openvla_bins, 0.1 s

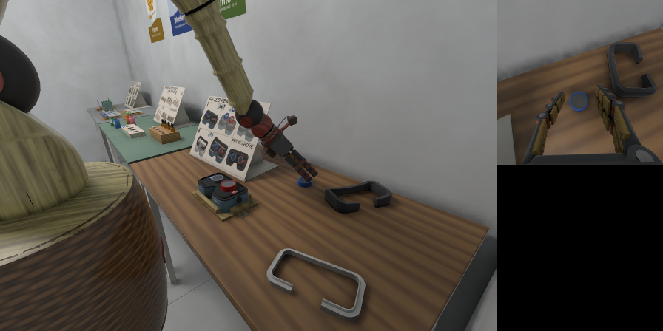R 188 15 795, 67 59 45, 27 37 -89, 66. Camera 407, -6 -91 -41

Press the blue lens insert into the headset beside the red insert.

128 128 128 128 128 128 128
